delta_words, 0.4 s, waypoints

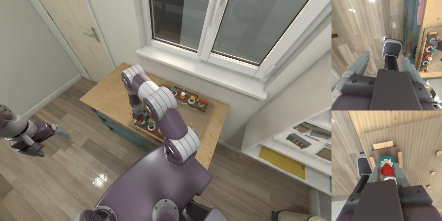R -181 825 448, 0 100 0, 49 0 87, 43. L -451 501 157, 0 100 0, 73 0 68, 94. Base. Head -43 57. Camera 913, 0 84 54, 100 0 0

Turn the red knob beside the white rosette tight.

R near 1 tipaway 1 ccw 53 L right 0
